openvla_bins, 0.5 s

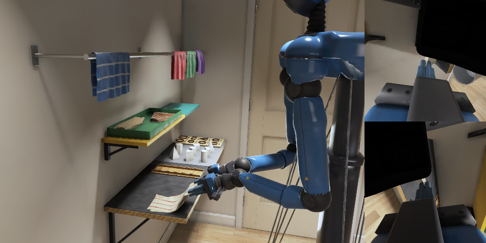R 70 283 1507, -89 38 26, -41 -91 -8, 3. L 41 305 1405, -85 34 39, 40 91 9, 3. Base. Camera 1468, 2 -98 -22

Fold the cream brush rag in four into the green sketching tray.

125 115 127 127 129 122 0 124 114 128 125 130 120 0 128 128 128
